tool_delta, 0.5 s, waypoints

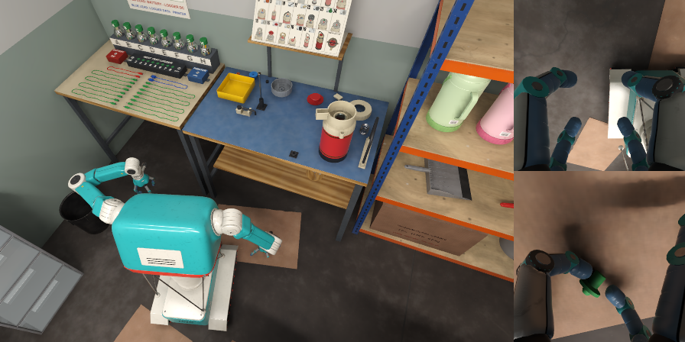R -71 2008 737, 2 100 0, 29 0 -96, 24, tips 0 -19 111, 95 0 110, 0 18 111, -96 0 108. L -716 1485 926, 0 100 0, 78 0 63, 64, tips 0 39 123, 39 0 123, 0 -39 123, -39 0 123. Base. Camera 2019, -5 82 56, 100 6 0

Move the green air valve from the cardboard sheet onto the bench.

R499500508500500500499t500500500i502500499m500500500r499500500 L500500500500500500501t500500500i500500500m500500500r500500500 B500500500
